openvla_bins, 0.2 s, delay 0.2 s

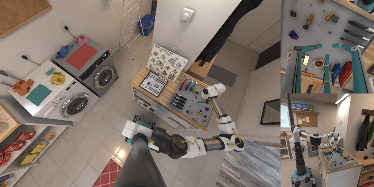R 594 71 998, -2 37 93, -74 -63 23, 40, tips 0 -27 199, 23 13 199, -23 13 199. Base. Camera 1059, -1 -36 -93

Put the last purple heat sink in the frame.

166 147 123 128 143 163 59 128 128 128 128 128 128 128 128 128 128 128 128
